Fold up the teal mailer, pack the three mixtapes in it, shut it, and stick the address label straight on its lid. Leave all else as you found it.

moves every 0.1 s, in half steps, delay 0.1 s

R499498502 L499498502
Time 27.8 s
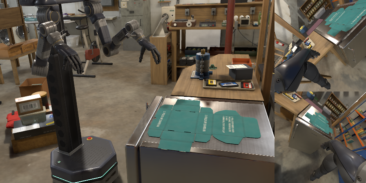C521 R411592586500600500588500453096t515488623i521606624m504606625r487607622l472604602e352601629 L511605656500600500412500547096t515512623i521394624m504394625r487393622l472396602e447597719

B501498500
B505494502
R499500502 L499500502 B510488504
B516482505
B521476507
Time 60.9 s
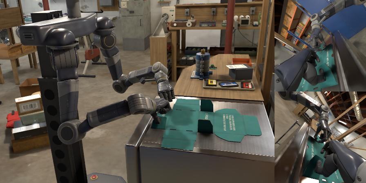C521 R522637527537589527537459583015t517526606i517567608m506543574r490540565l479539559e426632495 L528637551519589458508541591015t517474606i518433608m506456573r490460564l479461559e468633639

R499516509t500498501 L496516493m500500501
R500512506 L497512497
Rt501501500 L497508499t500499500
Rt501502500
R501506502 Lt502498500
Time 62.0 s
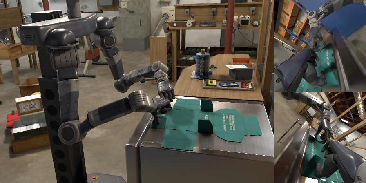C521 R522634525535591522539464585030t515515608i516577608m506543574r490540566l479539560e428631490 L529635552520591464507536593030t516485609i516424608m506456574r490460566l479461560e473631641

R501472423479506513500t502502499 L535472566524494502500t501498499
R505484418482504515500 L545482569522494503500t501496499
R515496414486504513500 L556496570520496504500
R523506414487504513500t500501500 L563506567517498507500
R529514414491502511500e529456460 L568514561513498508500
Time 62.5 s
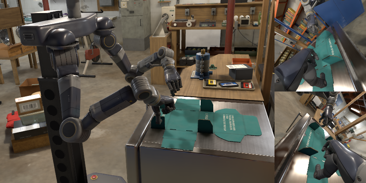C521 R523628503523597505547485587032t516514607i516579608m506543574r490540566l479539560e436620474 L540628571519597485502515599031t516485608i516422608m506456574r490460566l479461560e487622650

R535522416496500512500e531456466 L570522556509498507500
R535530424498500511500 L568530551507500508500
R532536434499500509500 L561536542504500507500
R525542451499502504500 L546542531502500506500
R518544466501502502500 L531544523501500504500e510492499
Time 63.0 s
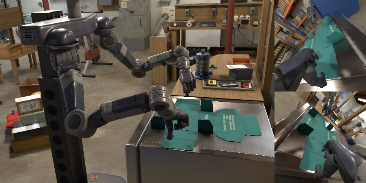C521 R532635481512599501548493587031t516515608i516579608m506543574r490540566l479539560e445609467 L559635586511599493500507600031t516485608i516422608m506456574r490460566l479461560e496614652

R507528483 L515528512
R501508496498500501500
L498500501
hold
R498500501 L498500501
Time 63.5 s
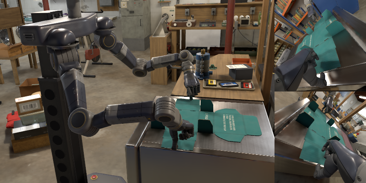C521 R534641476510599501549494587031t516515608i516579608m506543574r490540566l479539560e447609467 L563641589509599494500506600031t516485608i516422608m506456574r490460566l479461560e497613652

R498506501 L498506501
R498512501 L498510501
R499514503 L498512501
R499512503 L497512499
R501506508 L497508492
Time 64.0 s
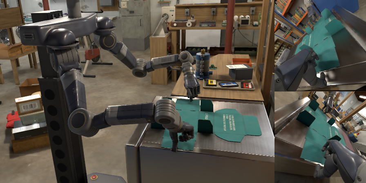C521 R534643477510599501549494587031t516515608i516579608m506543574r490540566l479539560e447609468 L563644589509599494500506600031t516485608i516422608m506456574r490460566l479461560e497614652

R501500515 L495502485
R502498518 L493500481i500499500
R504498518 L492500484502498499500
R503496514496500501500 L494498487506498500500
R502494512491500505500 L497494491511500501500
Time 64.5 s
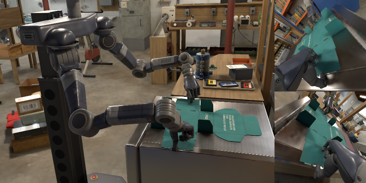C521 R535644479510599500549495587033t515513608i516579608m506543574r490540566l479539560e447610469 L563644586509599495499505600033t515487608i516421608m506456574r490460566l479461560e497614651

R501490510488502508500t501504498 L497490492515500501500t501496498
R501488510484502510500 L495488491519498500500
R500486513481502511500t502505497 L494486489521498499500t501495497
R500482513479502512500e524472490 L494484489523498500500t502495497
R501482516479502512500t502506497 L493480486523498500500t502495497
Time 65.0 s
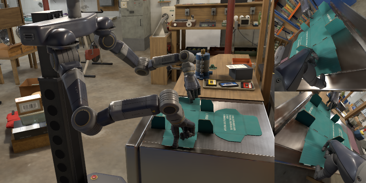C521 R535642479502599487550510586034t515512609i516579608m506543574r490540566l479539560e450607467 L563642586509599511498489599034t514487609i516421608m506456574r490460566l479461560e502610650

R502480518484502510500 L492478484519498500500t503495497
R504474524500500500500 L491474480502500499500
R505470528514498493500t502505497 L490470476484502501500t503495497
R503476528519498489500 L489476474477502502500e495506504
R503486527519498489500 L490486476477502500500t503495497
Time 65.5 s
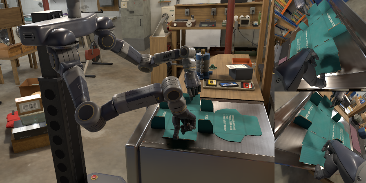C521 R536635482499598480550518585032t515514608i516579608m506543574r490540566l479539560e453602466 L562636583509598518498482598032t515486608i516421608m506456574r490460566l479461560e506605648

R504492524519498489500 L490490476477502500500
R504496524522498490500 L491494474477502501500
R507498532524498490500 L489496468475502502500t504497498
R508498535523498488500 L488498464475502500500
R505506526514498493500t502500500 L491506474484500501500t503500500
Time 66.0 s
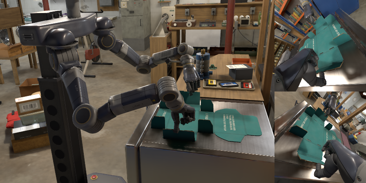C521 R537630488509600498549497587028t516518606i516579608m506543574r490540566l479539560e452606467 L561630578509600497500503600028t516481606i516421608m506456574r490460566l479461560e504608649

R502512512t502498501 Lt503503501
Rt502496501 L497514497496500501500t502505502
R501514502502500499500t502495502 Lt502506502
R501514502t501494502 Lt502507502
Lt502507502
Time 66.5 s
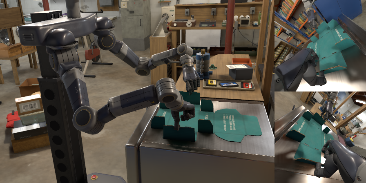C521 R538628491513599504548490587027t516519606i516579608m506543574r490540566l479539560e451608468 L560628574509599490500510599027t516480605i516421608m506456574r490460566l479461560e503610648

Rt501495502 Lt502507502
hold
hold
Lt503503501
Lt504502501
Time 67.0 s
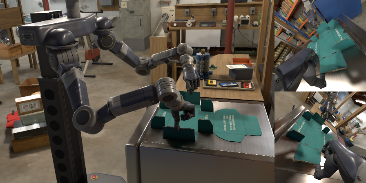C521 R538628491513599504548490587032t516514607i516579608m506543574r490540566l479539560e451607468 L560628574510599490500510600033t515487607i516421608m506456574r490460566l479461560e503610648

Lt504501501
hold
R500516506506500498500t502507499i501493500 L495518491496500501500t503492499i501507499
R501512516511498496500t501509500i500496500 L493514486488502502500t502490500i500504500
R504506524516498492500t501510498i501492497m500500499r500500499l500500499 L490506478482502502500t501490499i501508498m500500498r500499499l500500498
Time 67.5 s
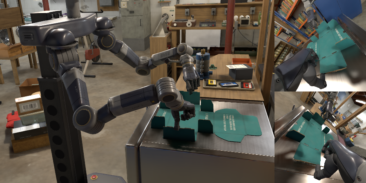C521 R538628491513599504548490587031t516514607i516578608m506543574r490540566l479539560e451607468 L560628574510599490500510600032t515486608i516422608m506456574r490460566l479461560e503610648

R506492530518498492500t502517495i503485493m500500497r500500497l501500497 L491494474479502501500t502483495i503515494m500500497r500500497
R504480530518498490500t502522492i504478490e494510508 L490484470478500499500t503478492i505522489m500500497l501500497
R503474533516500490500m500500497r500500497e496506506 L488476470480500498500t503480492i504518491m500500497r500500497l501499497
R501476534514500491500t502514496i502489498m500500497r500500497l501500497 L486474471485502499500t502486495i501512497m500500497r500500497
R501482534513498494500t499486507i497512507m500500502r500500502l500500502 L486480471485502501500t499514506i498488507m500500503r499499503l500500502
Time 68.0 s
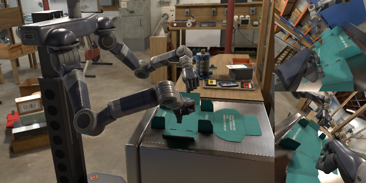C521 R540625499520596519546474585000t518540600i520554599m506543571r490540563l479539557e450611471 L558625566509596474501526597000t518460600i521446599m506456571r491460563l479460557e500614646

R501488516509498495500t499485506m500499503r500501504 L491488486i498488507l500502503
R493494475496500501500i497512506m500500505 L505494526504498499500t499514505i497487506m500500502
R484504440487502506500m500500502r500500502l500500502 L515502562515498499500m500500502r500500502l500500502
R477516421484502510500m500501501 L519516580517498500500m500500501e502482531
R477520421486502509500 L519520580517498500500e500482532
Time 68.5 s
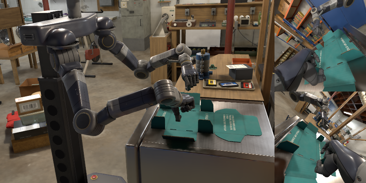C521 R539622497521596520545472585013t517527606i517567607m506543574r490541566l479539559e450610470 L558622569509596473501527596013t517473606i517433607m506456573r490460566l479461559e500614646

R480504437489502506500 L516504564513500500500
R488478460491500503500 L510478541508500499500
R496448489 L502448512
R498440507 L496440495
R499464509 L496464493
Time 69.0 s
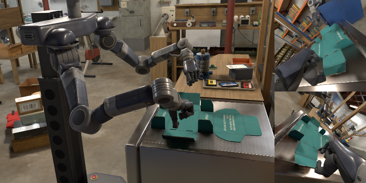C521 R535619482516598511547483586014t517526606i517567608m506544574r490540566l479539560e449604465 L562619583509598482500518598014t517474606i517432607m506457574r490460566l479461560e502608652

hold
hold
hold
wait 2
Lt500502503i499498505
Lt501510512i498488514
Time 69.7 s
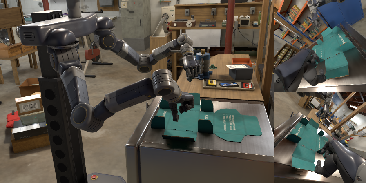C521 R535615483516598511547483587014t517526606i517567608m506544574r490540566l479539560e451603464 L561615582509598482501518598014t517474606i517432607m506457574r490460566l479461560e504606652

Lt502524518i498473517
Lt498532514i499470511
Lt500528506i501476503
Lt497516500i501488499
Lt498507498
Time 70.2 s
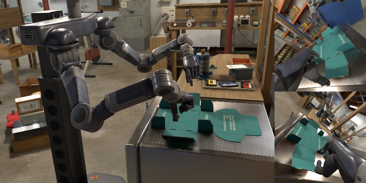C521 R535615483516598511547483587014t517526606i517567608m506544574r490540566l479539560e451603464 L561615582509598482501518598066t517508624i515397624m506456574r490460566l479461560e504606652

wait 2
Rt500498503i499503504
Rt501490512i498513513
Rt502476518i498527517
Rt499470515i499530512
Rt499472506i500524503
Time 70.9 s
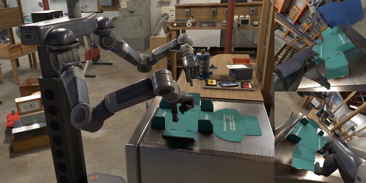C521 R535615483516598511547483587031t518517618i515581621m506544574r490540566l479539560e451603464 L561615582509598482501518598072t515512623i516395624m506456574r490460566l479461560e504606652

Rt497484499i501512498
Rt498492498
hold
Ri500501500
hold
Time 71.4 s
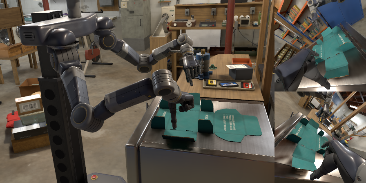C521 R535615483516598511547483587072t515488623i516605623m506544574r490540566l479539560e451603464 L561615582509598482501518598072t515512623i516395624m506456574r490460566l479461560e504606652

hold
hold
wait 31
R499498509t500501500i500498501 L492498501501502497500t500496501i499501500
R507492546497494503500t500509502i500490502e518490502 L468490494498506488500t500487502i499509502
R515488588495488504500t500512501e537484508 L444484485497510478500t500485501i499512501
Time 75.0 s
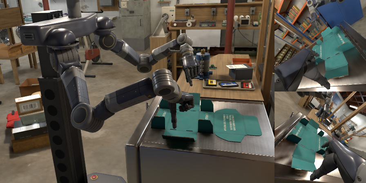C521 R536615485516598511547483587071t515489623i515605624m506544574r490540566l479539560e451603464 L560615582511598483502517598069t515510623i515397625m506456574r490460566l479461560e503606652

R519488605493484504500t499510501i499491501 L432482481495512474500t500488501i500510500
R520494607493484504500t500512502i500490502m500500499r500500499l500500499 L431486479495512472500
R520504601493486504500t500502500i500498500m500500501r499500500l501500500 L433494477493514473500i500508499e456536502
R519518593493488504500t500502499i500498499l501500500 L435504472493516473500t500500498i500511500
R519534585492488503500t500498499i500502499m500500501r500500501l500500501 L438514468493516473500t500494499i500512500
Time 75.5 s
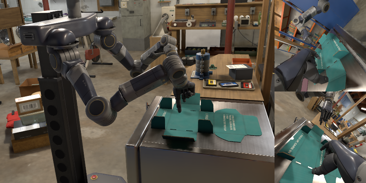C521 R542614513510599506535491593049t515503625i515591627m506544574r490540566l479539559e463599470 L543611576533591475519520596046t515496625i515413625m506456574r490460566l479461560e493616654

R516546577492488503500 L441522465491518474500t500491499i500512500
R511556564492490503500t501517500i501484500m500500498r500501498l500500499e525504529 L448530467492516475500t500490500i500512500
R511564549492494501500t500501500i500498500m500500499r500501500l500500499 L459538472493514481500t500489500i500512500
R507568532496496499500t500509500i500493500m500500499r500500499 L471540478494510487500t500490500i500505500
R503564520498496501500t499492499i499508499m500500501r500500501l500500501 L483536487496506493500t500490500i500506500
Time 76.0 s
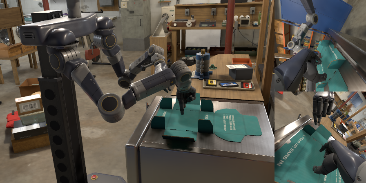C521 R546629531507600499526499597040t516509625i516584626m506544574r490541565l479539559e471601478 L530619567547580463537520591025t515483625i515431626m506457574r490460566l479461560e475628647

R499538509 L492522494499504496500t500490500
L496508499t501497499i501507498r500500499l500500499
Rt500497500 Lt501484496i503519494m500500497r500500497l500500498
Ri500501500 Lt500498500i500502500m499500500r500500499l501500500
Lt501487497i502510497m500500498r500500499l501500499
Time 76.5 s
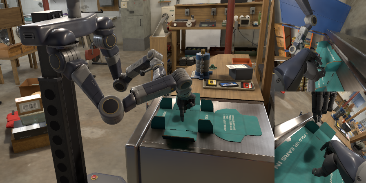C521 R546636532506600498525500597049t515503624i515590625m506544574r490541566l478539560e470604481 L529623565548578461539521590003t516469623i517445622m506456573r490460565l478461559e468632643

Lt499504502i498489503m500500502r500500502l500500501
R499498498
hold
hold
hold
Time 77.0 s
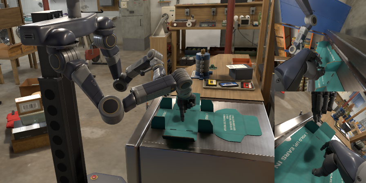C521 R546636532506600499525500597050t515503624i515591625m506544574r490541566l478539560e470604481 L529623565548578461539521590009t515470624i515436625m506456575r490460566l478461560e468632643

R498506501 L498514501t500494500i500504500
R498514501 L498528501
R497520499 L498532501i500504500
R497518499 L498530501t500495500i500505500
R498516501 L498518501t500496500
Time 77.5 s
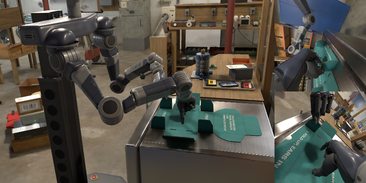C521 R546640532506600498525500597050t515503624i515591625m506544574r490541566l478539560e470605482 L529629565548578461539521590002t515465624i516440625m506456575r490460566l478461560e463634640

R498514501 Lt500496500i500505500
R498520501 L498500501t500495500i501505500
R500526500 Lt500495500i501505500
R499532498 Lt500498500i500505500
R499538498t500503501 Lt502489495i502512495m500500498r500500499l501500499
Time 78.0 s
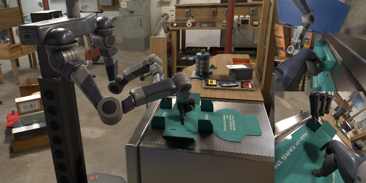C521 R546640532507600499525499597051t515501624i515589625m506544574r490541566l478539560e469606482 L529630566549578461539521590000t515460625i516445626m506456575r490460566l478461560e461634639

L509498497502500506500t503477490i504523489m500500497r500500497l501500497
R499538496i500503501 L517494494504500511500t505468483i506529483m500500497e547484532
Rt501504501i501503501 L523492492503500514500t504470484i506527484m500500497r500500497e559478535
Rt501505500i501504500 L529490492503500516500t503470485i505528484m500500497r500500497l501500498
Ri501504500 L533490491503498516500i506529484m500500497l501499498
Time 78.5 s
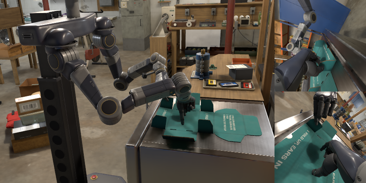C521 R546640532508600499525499597050t515501624i515589626m506544574r490541566l478539560e469606482 L531629565542583463538522590000t516458624i517447625m506456571r490460563l479461557e470631644

R499540498499500503500t501506500i501498500l501500499 L537494489504498518500t503472486m500500497r500500497l501499498
Rt501512501i501491501m500500497r500500497l501500497 L539498491504500518500m500500497r500500497l500500498
Ri501491500 L540500493504500518500
Rt500509501i501493500m500500497r500500497 L539506491504498518500m500500497r500499497l500500498
Rt500508501i501496500m500500497r500500497l500500497 L539512491504498518500
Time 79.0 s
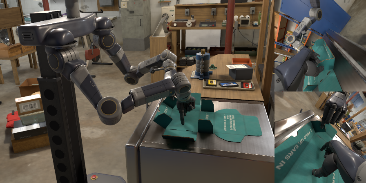C521 R546640532508600499525499597051t514501624i514589625m506544572r490541564l479539557e469606482 L539628563526590467534524591000t516458624i516447625m506456567r490460559l479460554e486623647

Rt501507501i502497501m500500497 L537516491504500518500
Rt501506501i502498501m500500497r500501498l500501498 L535520492506500517500m500499498r500499499l500499499
Rt501505501i501499501m500500499l500501500 L529522492505498515500
Rm500500501r500500501 L525522493503498514500
Ri501500500m500500502r500500502l500500502 L516518497503500508500m500500499r499499499l500499499
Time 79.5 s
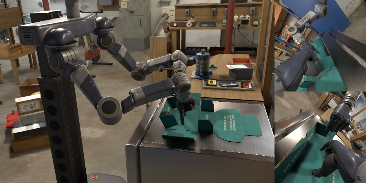C521 R546640532508600499526499597051t515501624i514589625m506544568r490541561l479540555e469606482 L545631561512595470529525592000t516458623i516446625m506455564r490459557l478459552e497617645

Rt500504500m500500502
Rm500500502r500500502
Rm500500502l501500501
Ri501500501 L502508499t502479491i505523489r500499500
Rr500500501l500500501 L494494502501498497500t500493497i501508497
Rt500503501m500500501 L484476503502494495500t500501500i500499500r500501500
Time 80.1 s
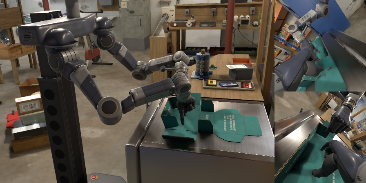C521 R546640532508600499525499597051t515501624i514589625m506544572r490541564l479540557e469606482 L546631561510595471529525593000t516458624i516446625m506455563r490458556l478458551e498616644

L477460506503484497500t500502500i500498500r500501500
R497536497 L472452505504474501500t499502500i499497500e489500518
R499526496i501501500 L471462502506470504500t499503500i499496500
R501512496e501496496 L473472496506468506500t500512500i499488500m500501505r500500503l500502504
R501500496 L477478493504466507500t499520501i499481500m500501504r500501504l500501503
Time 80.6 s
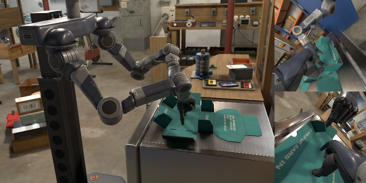C521 R547640532507600499525500597050t515501624i514590625m506544573r490541564l478540558e469606482 L539621562515596478509521597000t516462624i516442625m506455563r490458556l478458551e496617648

R502488495 L477482493504466505500t500518501m500501508r500501508l501502506
R505480496501500502500 L472484493504466505500t500512500l500500503
R508478497t500499500i500501500m500500502r500500502l500500501 L471486491502466506500t500505500m500500506l500500503
R513482494501500502500t500499500 L473490488500466506500i500499500r500500502l500500502
R516490492501500504500 L476496485500466506500r500500502
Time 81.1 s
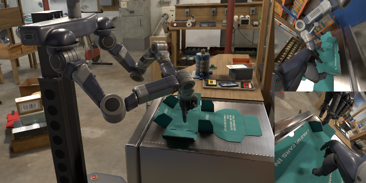C521 R549636531505600499525500597049t515503625i515590625m506544574r490541565l478540558e472603481 L533617560515598486476517595026t515482625i515424625m506457572r490459564l478460557e494619646

R520494491501500504500r500499500 L478500484500464506500m500500501
R520496491501500504500l501499501 L478504484499464504500l501500501
R520496491501500504500 L477506483497466503500e497508480
R516498492501500504500 L477506483497466503500l501501501
R514498493 L478508480497466503500
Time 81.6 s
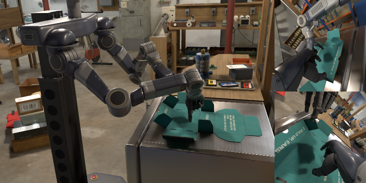C521 R555635528501600500525500597050t515503625i515591625m506544575r490540566l479539560e477598484 L527617556515598490445517582027t515482625i515424625m506457574r490459566l479460559e493621641

R513500494 L478512478496466501500
R511502496 L480514477496466499500
R509504497498500501500 L480516477494466500500
R509504497 L479518476494466500500
R510502499500500500500 L480516477494468500500
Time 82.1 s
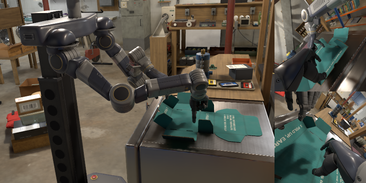C521 R558636527500600500525500597050t515503625i515591625m506544575r490540566l479539560e480594486 L522621549517598490421519559027t515482625i515424625m506457574r490460566l479461559e492625632

L487510487496480499500
hold
L498500501
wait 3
R498500501
R498502501
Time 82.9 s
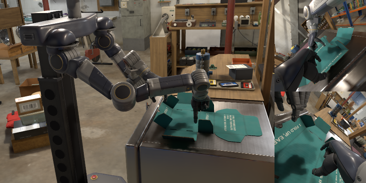C521 R560636527500600500525500597050t515503625i515591625m506544575r490540566l479539560e482593488 L520623547518598490415521548027t515482625i515424625m506457574r490460566l479461559e490626627

hold
hold
R496498501
hold
R498506501 L498514501
R500522500 L499540503e467516522
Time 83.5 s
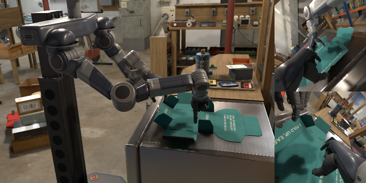C521 R559636527500600500525500597050t515503625i515591625m506544575r490540566l479539560e481594488 L520623547518598490415521549027t515482625i515424625m506457574r490460566l479461559e490626627

R499530503500502500500 L503554503
R499528503 L509548501
R497524499 L516536499
R497528499 L530524494
R497530497t501502500 L535508492503500503500
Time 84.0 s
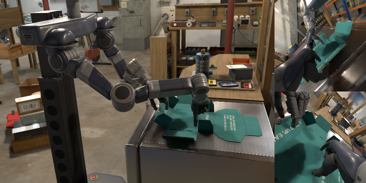C521 R560640527501600500526500597051t514501624i515590625m506544575r490540566l479539560e481595489 L522634547518598490415521549027t515482625i515424625m506457574r490460566l479461559e481630632

R497530497t501503500 L533490491508500510500
Rt501504500 L528478490507500514500
L526476491507500514500
L525480493506500513500
Rt501505501 L527482493506500511500
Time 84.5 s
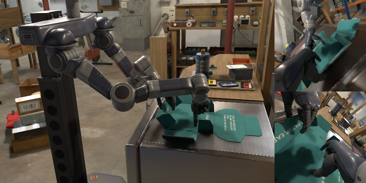C521 R560640527501600501526499597051t515501624i515590625m506544575r490540566l479539560e482595489 L530632545509599495414510549029t515484625i515424625m506457574r490460566l479461559e494624627

L529486492506500511500t500497499
Rt501506501 L531490491506500511500
Ri500502501 L526500491510500516500t500495499
Rt501507501i499502501 L517516494512500521500e529472479
L509526495515500526500t499492499
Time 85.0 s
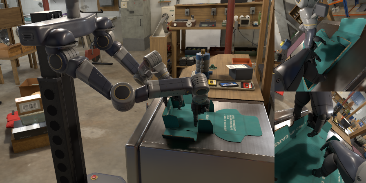C521 R560640527501600500526499597051t515501624i515590625m506544575r490540566l479539560e482595489 L536630543497600502413496550032t515487624i515424625m506457574r490460566l479461559e503617622

Ri499502500 L507530495516500528500t500492499
L506532498512500521500t499491499
Rt501507501 L504534501t500492500
Ri499502499 L503530501
L503526503
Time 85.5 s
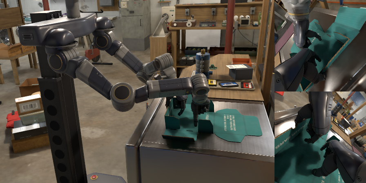C521 R560640527501600501526499597050t515502624i515591626m506544575r490540566l479539560e482595489 L536637542478597513416475548026t515481624i515424625m506457574r490460566l479461559e506613617

R497510499 L503520501
R497472499 L501520502t500498500
R501452502t502506500e502482489 L498520505503500503500i500496501
R501464502t500498499i501499500e501484491 L494518506t499498500i499493501
R496488501t500495499i501498500e501494496 Li499492501
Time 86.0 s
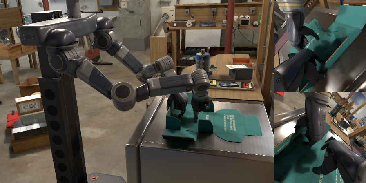C521 R560635527500600500526500597045t515508625i514592625m506544575r490540566l479539560e482593488 L538639542479597511416476549024t516482624i516429624m506457574r490460566l479461559e505614618

Li499491501
Li499491502
Lt499498500i499490502
L498522505i499489502
L498526505i499488501
L496530506t499498500i499487501
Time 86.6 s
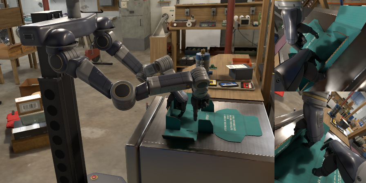C521 R559633527500600500526500597049t515504624i515591625m506544575r490540566l479539560e482592487 L537638542480597511416477549024t515482624i515429625m506457574r490460566l479461559e505614618

L496532506i499486501
L496532506t499499500i499484502
L496532506i499483502
Li499482502
Li499480501
L494534506i499479501
Li499478501
Li499477501
R502484489501500497500t499509500i500491500 Li499476501
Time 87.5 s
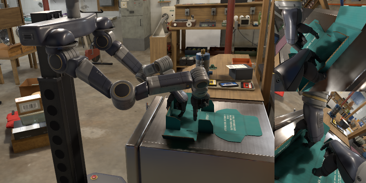C521 R559633527500600500526500597049t515504624i515591625m506544575r490540566l479539560e482592487 L538639542481598510415478549025t515483625i515429625m506457574r490460566l479461559e505615618

R503454467502500495500t499513500i500487500 Li499475500
R503442448507498491500i500488500 Lt500498499i499474500
R506452439512498485500t500511500i500488500 Li499473500
R508468432514498480500t500509500i500488500 Li499472500
R507480430516498478500t500509500i500489500
